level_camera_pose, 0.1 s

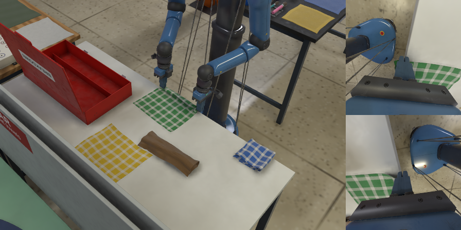R -20 1288 1456, -3 100 -4, 67 5 74, 2. L 169 1288 1284, -3 100 -4, -67 -5 -74, 2. Base. Camera 1305, 2 72 69, 100 -3 0
R495822614497600496567505574002 L542822571497600496433495426002 B500500500

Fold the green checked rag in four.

R495822614497600496567505574030 L542822571497600496433495426030
